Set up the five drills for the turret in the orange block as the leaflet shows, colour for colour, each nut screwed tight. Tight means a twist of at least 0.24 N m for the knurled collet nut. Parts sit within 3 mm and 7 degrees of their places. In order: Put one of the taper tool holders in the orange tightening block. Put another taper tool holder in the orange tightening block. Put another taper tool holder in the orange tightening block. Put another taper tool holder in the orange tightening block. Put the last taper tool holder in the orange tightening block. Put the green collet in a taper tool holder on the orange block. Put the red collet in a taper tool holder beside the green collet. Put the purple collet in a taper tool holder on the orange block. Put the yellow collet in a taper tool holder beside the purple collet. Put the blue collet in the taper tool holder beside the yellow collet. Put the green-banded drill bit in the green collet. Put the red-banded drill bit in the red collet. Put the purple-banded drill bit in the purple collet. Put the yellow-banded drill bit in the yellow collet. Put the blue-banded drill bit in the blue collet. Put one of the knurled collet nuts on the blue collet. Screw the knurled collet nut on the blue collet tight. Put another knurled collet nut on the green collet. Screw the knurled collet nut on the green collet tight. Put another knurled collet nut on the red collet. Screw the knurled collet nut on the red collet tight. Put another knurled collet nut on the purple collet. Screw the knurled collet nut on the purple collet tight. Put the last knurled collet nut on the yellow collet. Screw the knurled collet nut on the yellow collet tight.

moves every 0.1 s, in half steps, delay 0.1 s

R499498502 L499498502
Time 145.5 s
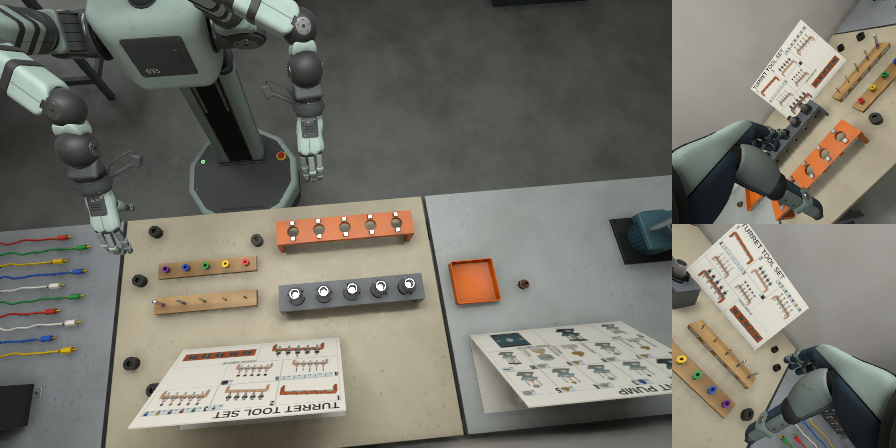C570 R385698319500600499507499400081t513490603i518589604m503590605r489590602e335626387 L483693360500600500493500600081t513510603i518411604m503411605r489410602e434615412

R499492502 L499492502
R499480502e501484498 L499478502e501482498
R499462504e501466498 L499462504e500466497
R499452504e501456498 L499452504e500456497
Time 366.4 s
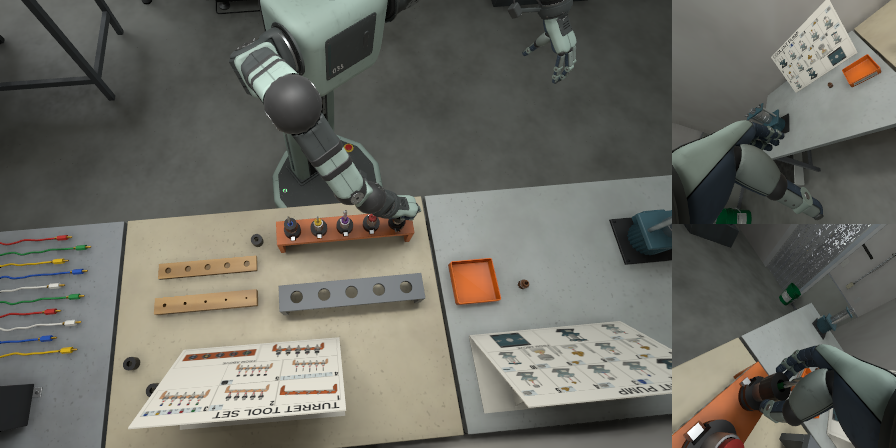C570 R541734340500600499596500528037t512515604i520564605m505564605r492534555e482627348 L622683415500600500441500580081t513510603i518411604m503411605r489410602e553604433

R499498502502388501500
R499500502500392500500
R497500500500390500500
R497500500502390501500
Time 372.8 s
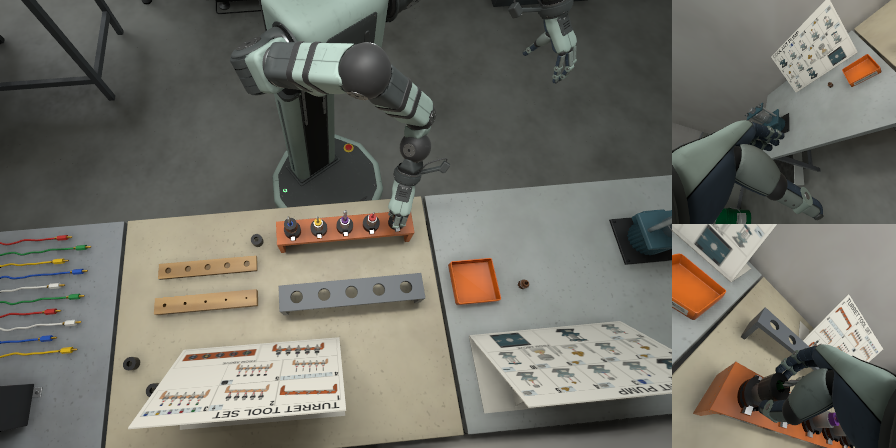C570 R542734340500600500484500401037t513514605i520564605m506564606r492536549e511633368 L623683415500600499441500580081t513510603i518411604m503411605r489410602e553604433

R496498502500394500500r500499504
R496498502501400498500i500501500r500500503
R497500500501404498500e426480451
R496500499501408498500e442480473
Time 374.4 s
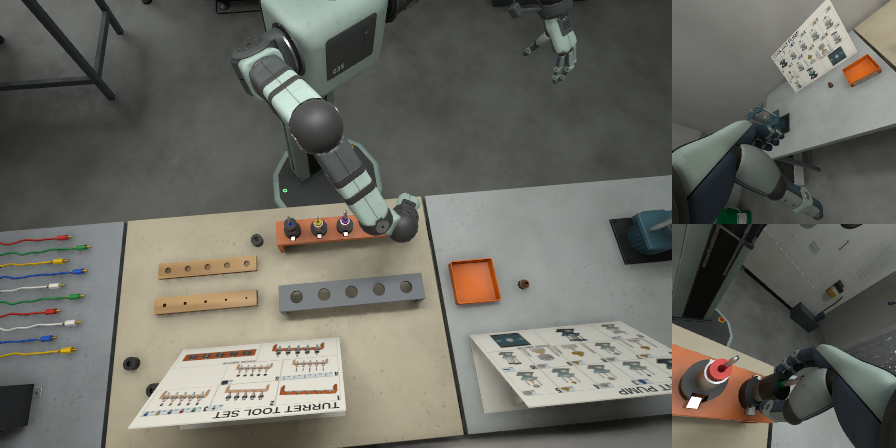C570 R541735339501600499532501595038t513514605i520564605m506564606r492534556e491639345 L623683415500600500441500580081t513510603i518411604m503411605r489410602e553604433

R499498502500390503500
R499500502500390503500
R499500502500394500500
R497500503500392500500
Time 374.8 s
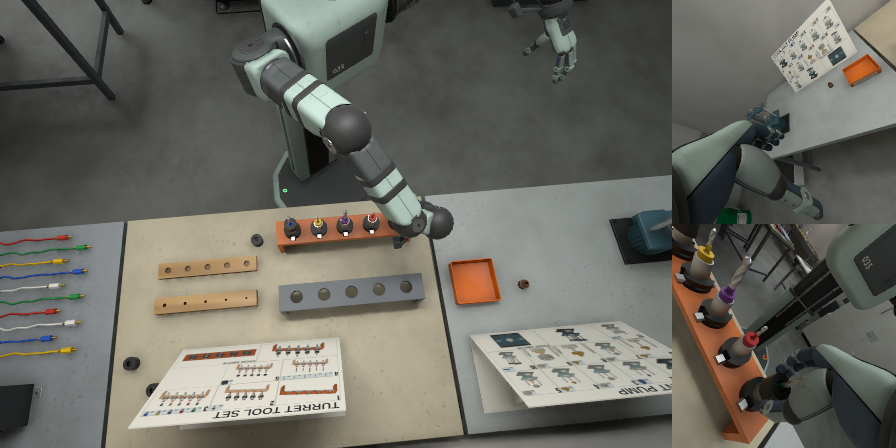C570 R541735340501600500455501589038t513514605i520564605m506564606r492534556e504649350 L623683415500600499441500580081t513510603i518411604m503411605r489410602e552604433

R497498503499396502500
R499498504499410502500
R499498502500434500500
R497500500500464500500
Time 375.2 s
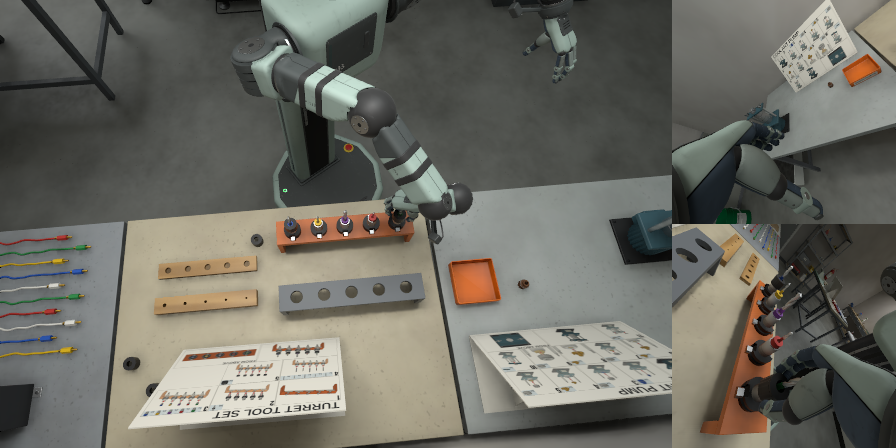C570 R542734340501600500408501540038t513514605i520564605m506564606r492534556e516653362 L623683415500600499441500580081t513510603i518411604m503411605r489410602e552604433

hold
R494500500
hold
R496498502500502500500t500503500i500498500m500497500
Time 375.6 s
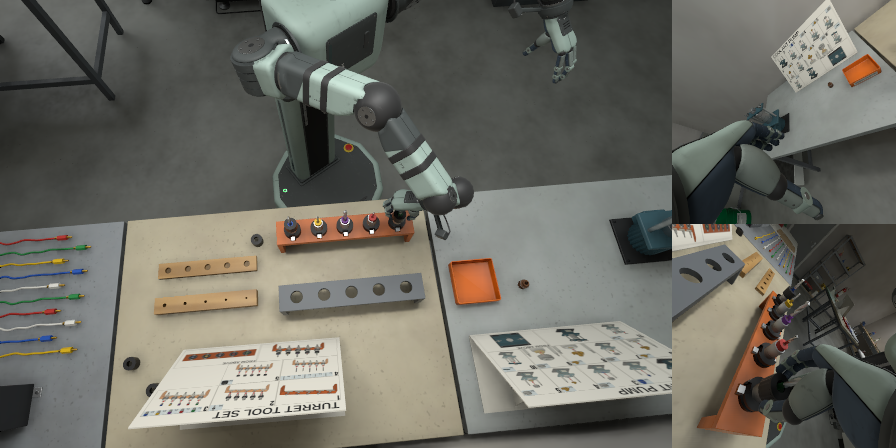C570 R542735340501600500405501530038t513514605i520564605m506564606r492534556e519654366 L623683415500600499441500580081t513510603i518411604m503411605r489410602e552604433

R497498503500504500500t500506500i500495500m500494500
R496500502500504500500m500494500
R496500502500506500500t500505500i500495500m500494500
R496500502500512500500t500500499i500495500m500499499
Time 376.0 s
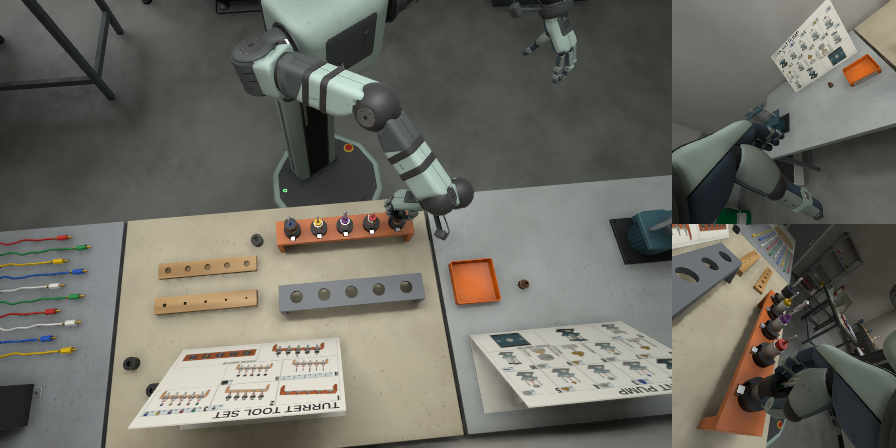C570 R542735340500600500405500532030t512518605i520560605m506560606r492534556e519654365 L623683415500600499441500580081t513510603i518411604m503411605r489410602e552604433

R497500500500526500500t500501500i500499500m500497499
R497500500500544500500t501509498i499498499m499494498r500500499
R497500500500572497500t502515497i499495499m499491498r500500497
R496498502498596499500t502516496i499493498m499490497
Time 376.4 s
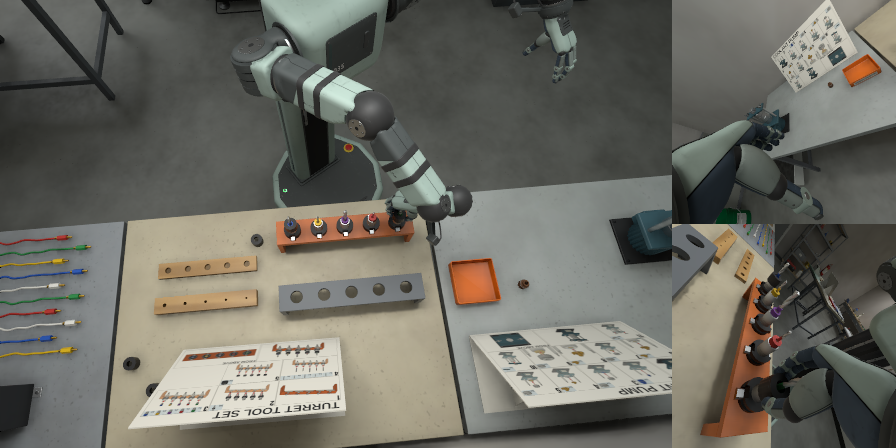C570 R541735340500600500416500554028t512519605i520559605m505560606r492534555e515654360 L623683415500600499441500580081t513510603i518411604m503411605r489410602e553604433

R496498502500608500500
R496498502500610500500t502516496i499493498r500500498
R496498502498610499500r500500498
R496498502498612499500t502517495i499492498m500490496r500500498
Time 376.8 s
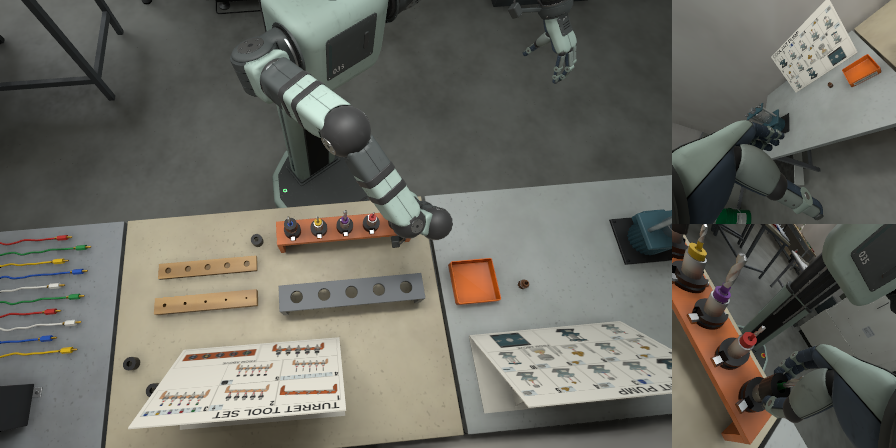C570 R541735340500600499477501597027t512519604i520558605m505559606r492534552e503649349 L623683415500600499441500580081t513510603i518411604m503411605r489410602e553604433

R496498502498612499500r500500498
R497498500498612499500r500500498
R497498500498612499500t502517496r500500498
R497498500498610499500
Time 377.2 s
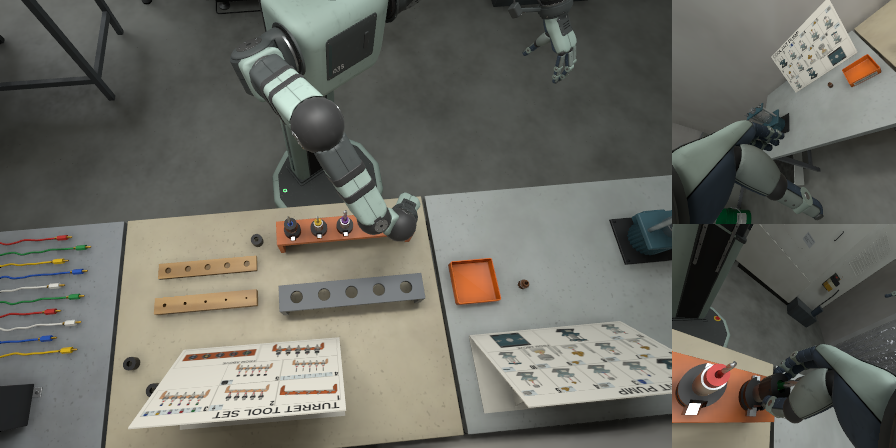C570 R541735340500600499555501584026t512520604i520558605m505559605r492534549e491638345 L623683415500600499441500580081t513510603i518411604m503411605r489410602e553604433

R496498502498610499500
R497498500498610499500r500501499
R497498500500610500500
R497498500500610500500
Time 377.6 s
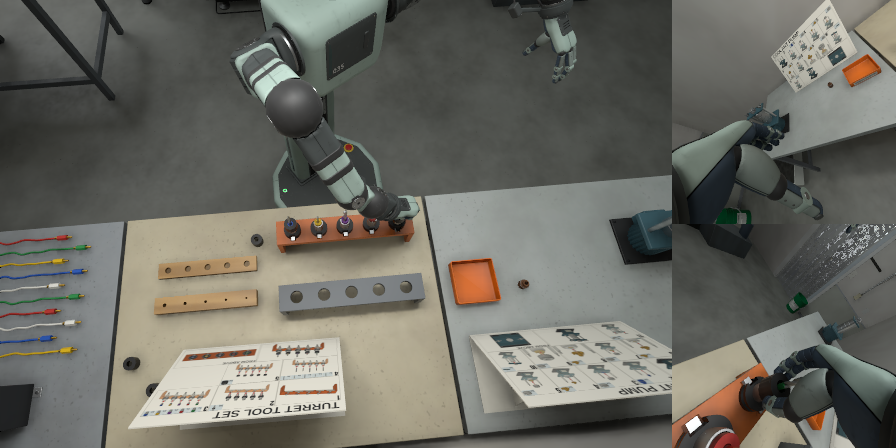C570 R541735340500600499598500520026t512520604i521558605m505560605r492535548e482629347 L623683415500600499441500580081t513510603i518411604m503411605r489410602e553604433

R496498502497608500500e535472539
R496500502497602500500i498492498r500501499e542484534
R499500502499598502500e541504520
R499500502499598502500e547524510
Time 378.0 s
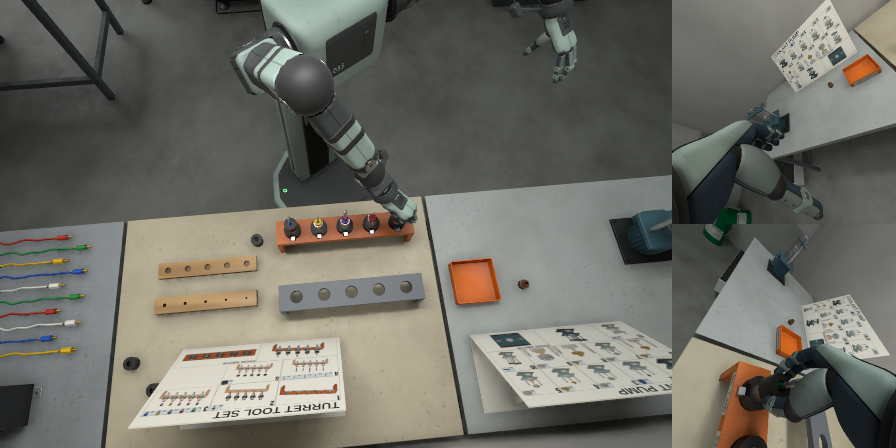C570 R541735340500600500585499447026t512520604i520558605m505560605r492536547e487623353 L623683415500600499441500580081t513510603i518411604m503411605r489410602e553604433

R497498500499600502500e567530521
R497498500497602500500
R497498500497608500500
R497498500497610500500
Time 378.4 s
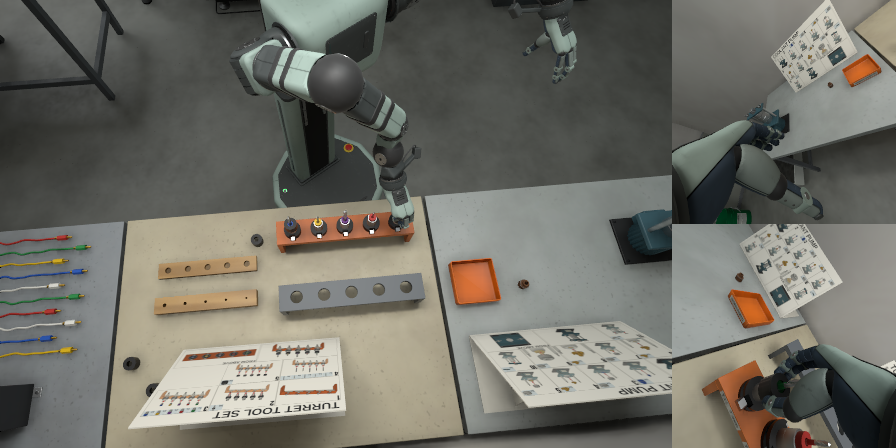C570 R542735340501600500529500404027t512520604i520558605m505559605r492536547e499628358 L623683415500600500441500580081t513510603i518411604m503411605r489410602e553604433

R497498500499612502500
R496498499499612502500
R496498499500602500500
R494498500498582499500
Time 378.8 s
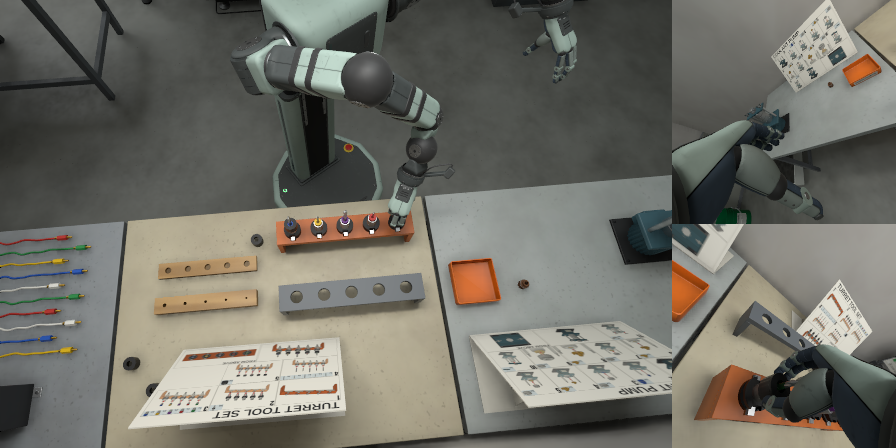C570 R542735340500600500452500412027t512520604i520558605m505559605r492536547e512636366 L623683415500600499441500580081t513510603i518411604m503411605r489410602e553604433

R496498502500554500500e522528517
R496498502500526500500
hold
hold
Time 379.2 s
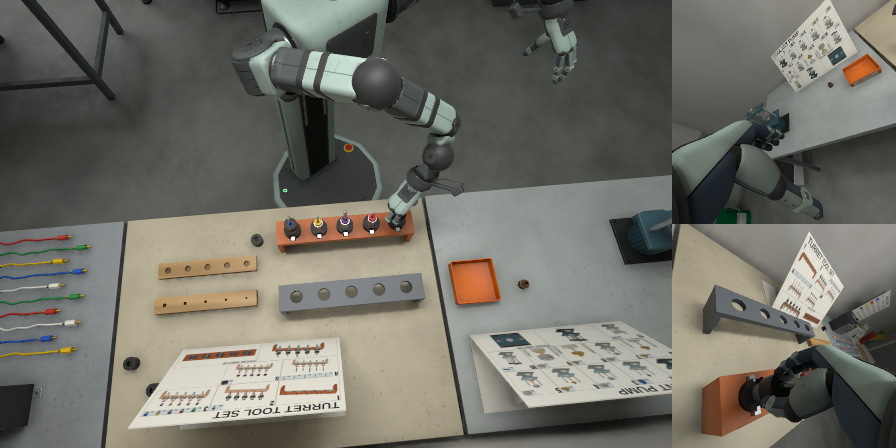C570 R542735340500600499426500433027t513520605i520558605m505559605r492536547e517642369 L623683415500600499441500580081t513510603i518411604m503411605r489410602e552604433

hold
R496498502500504500500t501509498i499496499m500495499
R496498502500508500500t499500500i500500501m500499500
R496498502500502500500t500499500i500501500m500501500
R496498502500492500500
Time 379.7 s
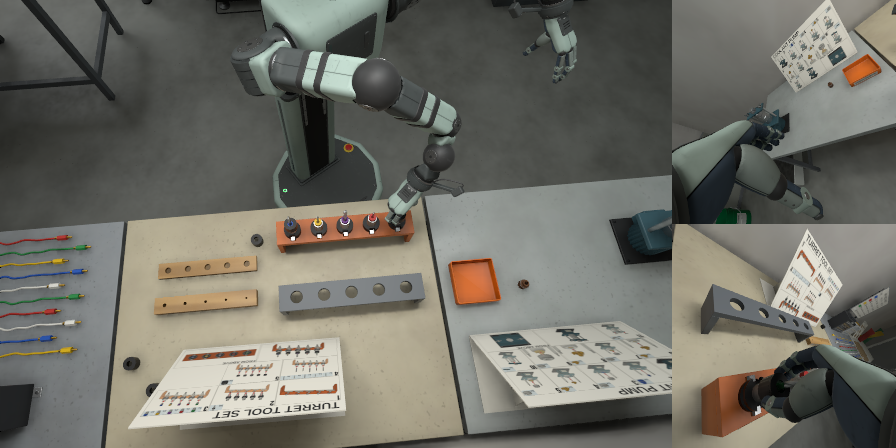C570 R542735340500600499424500435028t513519605i520559605m505560606r492536547e517643369 L623683415500600499441500580081t513510603i518411604m503411605r489410602e552604433

R496498502500488500500t500499500i500501500m500501500
R497498500500484500500i500501500m500501500
R497498500500466500500t500496500i500504500m500504500
R497498500500444500500t500497500
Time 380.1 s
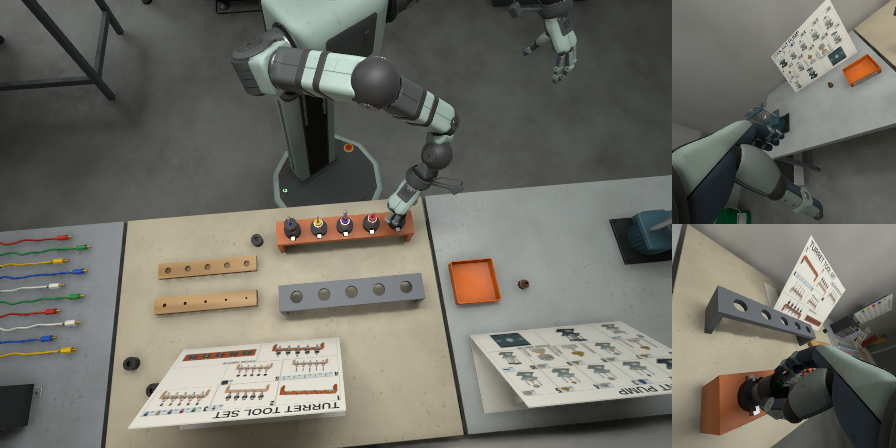C570 R542735340500600500429500429031t513517605i520561605m505561606r492536547e517641369 L623683415500600499441500580081t513510603i518411604m503411605r489410602e552604433

R497500500500420500500i500502500m500502500r500499502
R496498502500402500500r500499504
R496498502501394498500r500498505
R496498502501392498500r500499505
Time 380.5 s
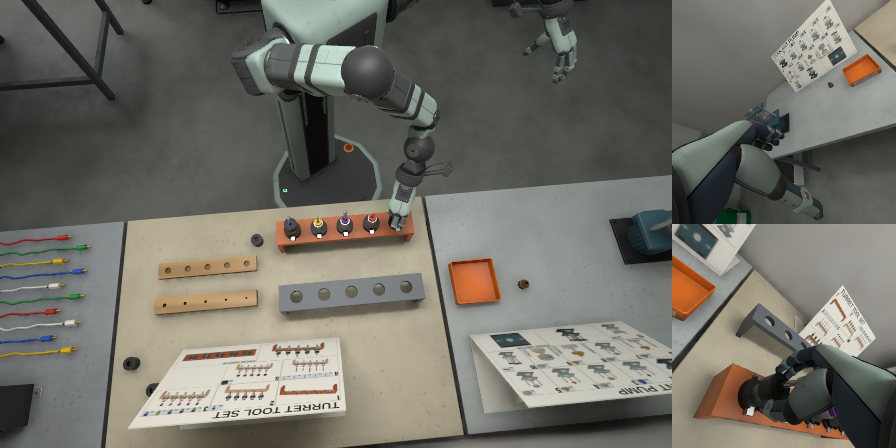C570 R542735340499600499475499403037t513514605i520564605m505564606r492535549e511633368 L623683415500600499441500580081t513510603i518411604m503411605r489410602e552604433

R497500503501394498500r500499504
R497498500500398500500i500501500r500500503
R497498500500404500500e427478452
R496500499501406498500e440476471
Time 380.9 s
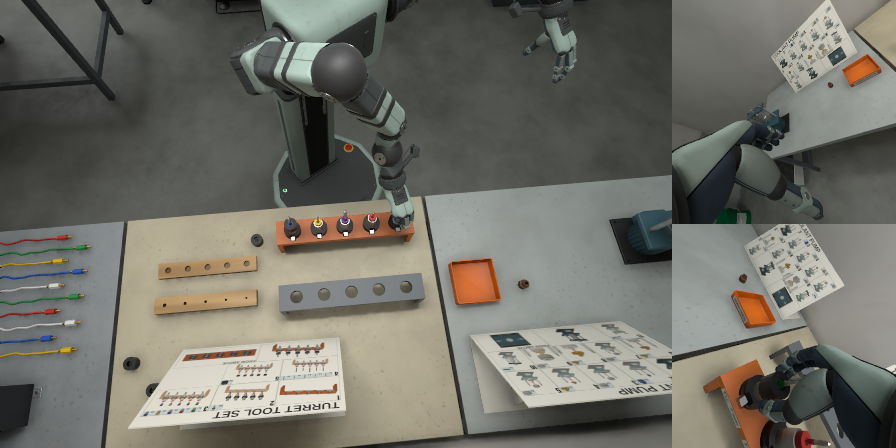C570 R542735340499600499548500412037t513514605i520564605m505564606r492534554e499626360 L623683415500600499441500580081t513510603i518411604m503411605r489410602e553604433

R497498500501408498500
R498496499501408498500e437510453
R498498499501404498500t500501500
R498500499500396500500
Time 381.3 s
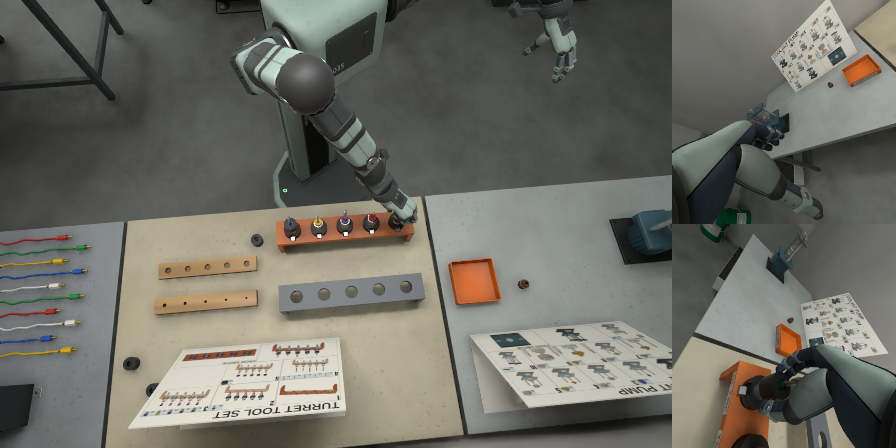C570 R541735340500600499592500460038t513514605i520564605m505564606r492534555e486624352 L623683415500600499441500580081t513510603i518411604m503411605r489410602e553604433

R498500499500390500500
R498500499500390500500
R497500500500390500500
R499498502500390500500
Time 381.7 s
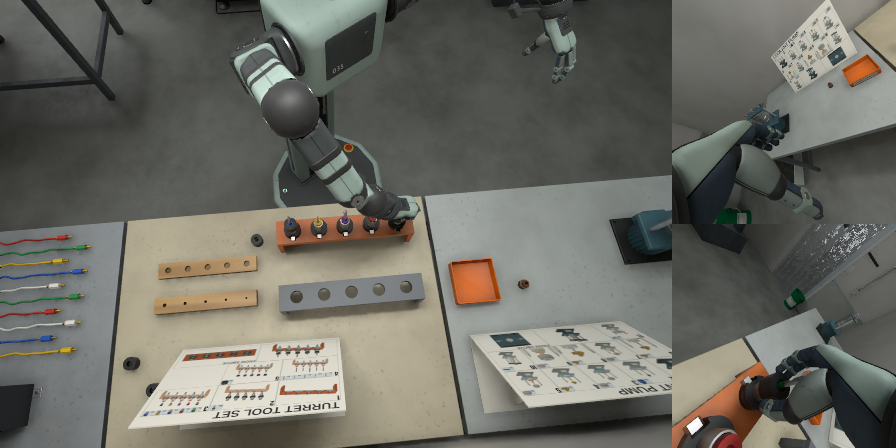C570 R541735340500600499594501534037t513515605i520564605m505564606r492534555e482630346 L622683415500600499441500580081t513510603i518411604m503411605r489410602e553604433

R497498500502390501500
R497500500502390501500
R499500502502392501500
R499500502500392500500
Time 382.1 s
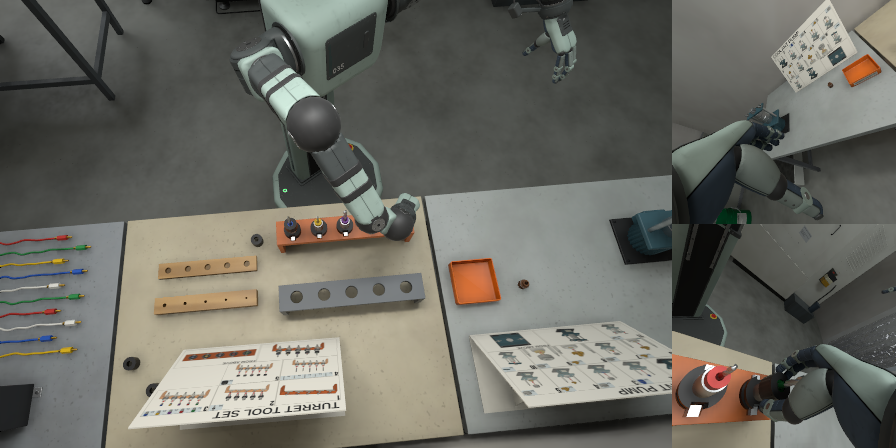C570 R541735340501600499541501591037t513515605i520564605m505564606r492534555e491639345 L623683415500600499441500580081t513510603i518411604m503411605r489410602e553604433

R499500502500392500500
R497500503499390502500
R497498503499392502500
R499498502500392503500
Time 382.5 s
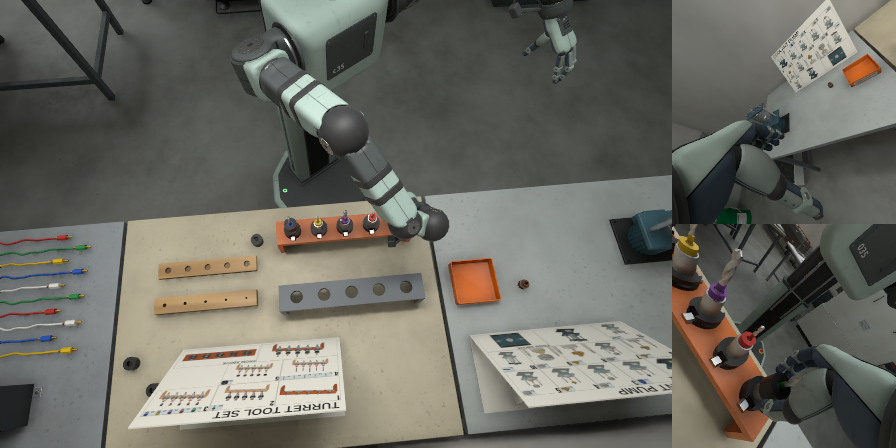C570 R541735340501600499464501593037t513515605i520564605m505564606r492534555e504649350 L623683415500600500441500580081t513510603i518411604m503411605r489410602e553604433

R499500502502396501500
R499500502500412500500
R497498503500434500500
R496498502500464500500
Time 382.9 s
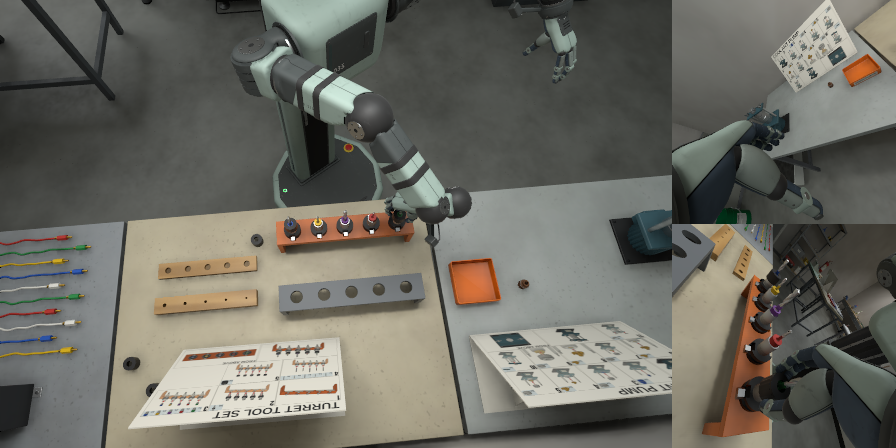C570 R542735340501600500411501545037t513515605i520564605m505564606r492534555e516654361 L623683415500600499441500580081t513510603i518411604m503411605r489410602e552604433

R496498502
hold
hold
R496500502500504500500t500503500i500498500m500497500
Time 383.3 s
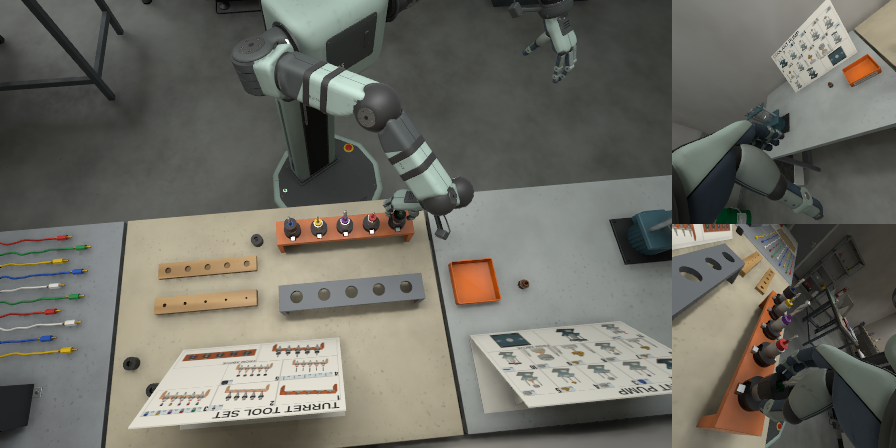C570 R542735340501600500405501530037t513515605i520564605m505564606r492534555e519654365 L623683415500600499441500580081t513510603i518411604m503411605r489410602e553604433

R496500502t500506500i500495500m500494500
R496500502500506500500i500495500
R496498502500512500500t500505500i500495500m500494500
R496498502500524500500t500500499i500495500m500499499
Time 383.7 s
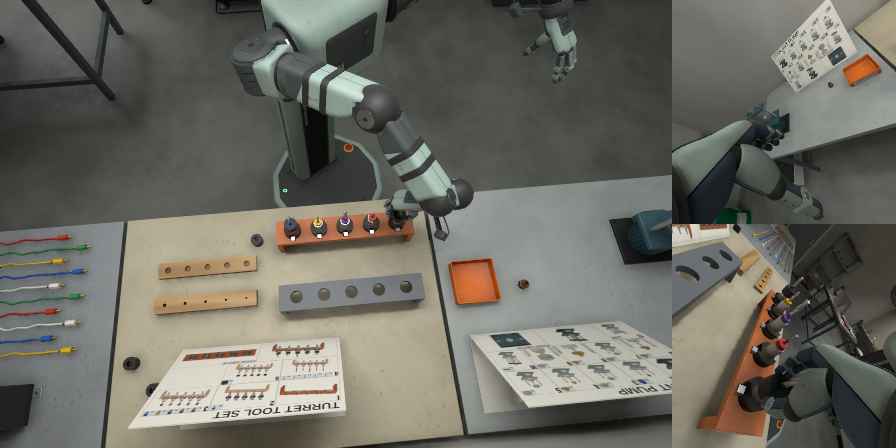C570 R542735340500600500405500533030t513518605i520560605m505560606r492534555e518654364 L623683415500600499441500580081t513510603i518411604m503411605r489410602e553604433

R494500500498540499500t500506499i499498500m500497499
R496500502498568499500t501513497i499496499m500494498r500500498
R497498500500592500500t503519495i499493498m500491497
R496498502500604500500t503519495i499492498m500491497r500500497
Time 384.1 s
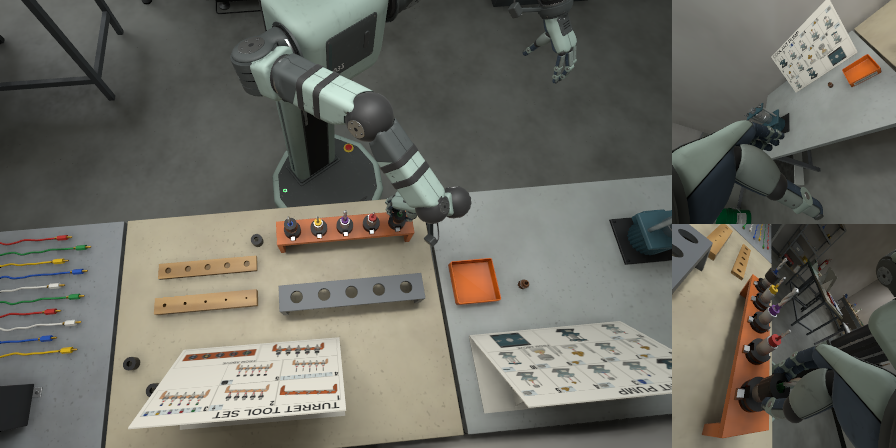C570 R541735340501600499419501559028t512519605i520559606m505559606r492534555e513653358 L623683415500600499441500580081t513510603i518411604m503411605r489410602e553604433

R494498500500608500500i499491498m500490497
R496498502498608499500r500500498
R496498502498608499500r500500498
R496498502498608499500r500500498
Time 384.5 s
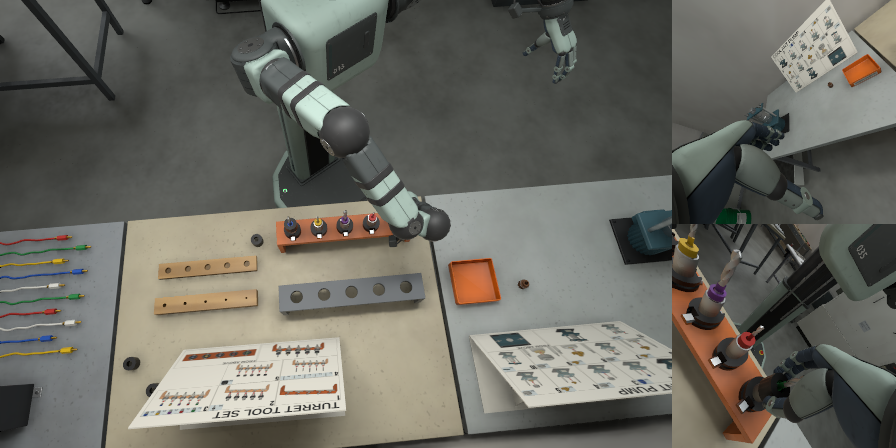C570 R541735340500600499482501598026t511520604i521558605m505559606r492534552e501648348 L623683415500600499441500580081t513510603i518411604m503411605r489410602e553604433

R496498502500606500500
R496498502500606500500t504518496i498492498r500500498
R496498502498608499500e443452495
R496498502498608499500
